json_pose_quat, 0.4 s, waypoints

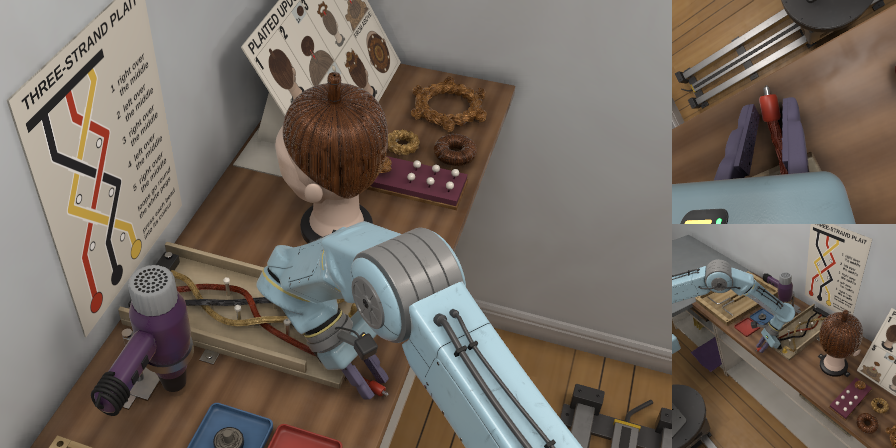R 442 -353 15, -63 20 -75, 30 95 0, 24. Camera 213 360 1056, 26 -67 -69, -94 -35 -1
{"arm": {"position": [0.442, -0.353, 0.015], "rotation": [0.351, -0.142, -0.924, -0.053], "gripper": 0.024}}

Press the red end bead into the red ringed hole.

{"arm": {"position": [0.441, -0.356, 0.016], "rotation": [0.350, -0.141, -0.924, -0.053], "gripper": 0.009}}
